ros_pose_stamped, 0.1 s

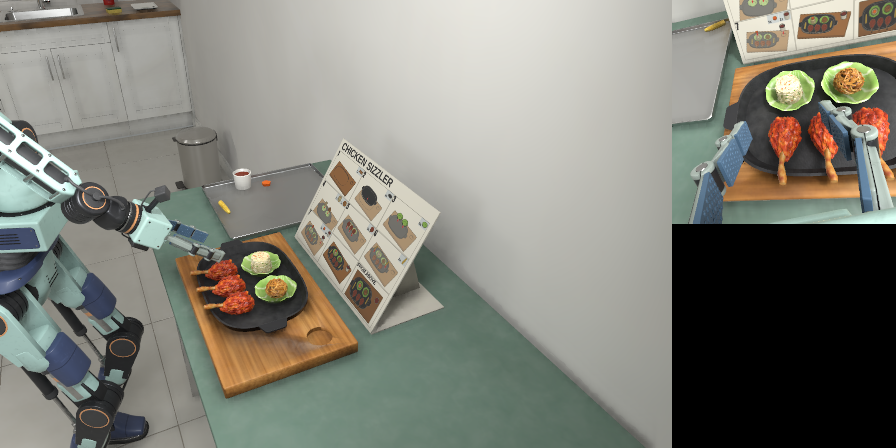R 475 -152 135, 67 38 -64, 50 -87 0, 83. Base. Camera 697 -1159 807, 6 85 -53, 100 -7 -1
pose: {position: {x: 0.4745, y: -0.1524, z: 0.1348}, orientation: {x: -0.873, y: -0.234, z: -0.413, w: 0.109}}
gripper: {position: 0.0828}
base: {forward: 0.0000, left: 0.0000, turn_left: 0.000}

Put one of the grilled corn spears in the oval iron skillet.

pose: {position: {x: 0.4963, y: -0.1024, z: 0.1368}, orientation: {x: -0.871, y: -0.242, z: -0.412, w: 0.112}}
base: {forward: 0.0000, left: -0.0001, turn_left: 0.000}
